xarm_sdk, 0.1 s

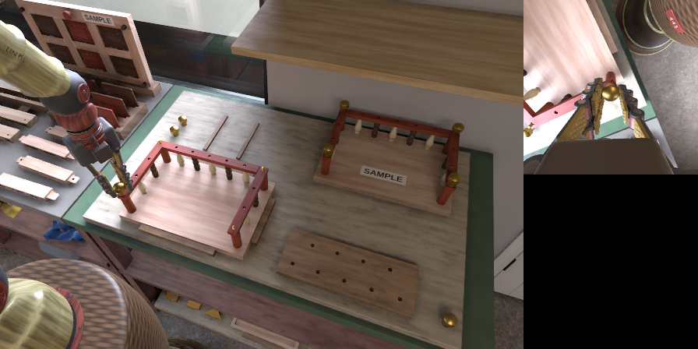R 393 -7 948, 0 0 -100, -78 63 0, 24. Camera -94 -439 1623, 62 11 -77, 11 -99 -5
arm.set_servo_cartesian([392.6, -6.9, 947.5, 179.9, 0.1, -129.0])
arm.set_gripper_position(156)

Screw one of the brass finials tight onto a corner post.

arm.set_servo_cartesian([392.9, -6.6, 949.1, 179.9, 0.0, -157.0])
arm.set_gripper_position(222)
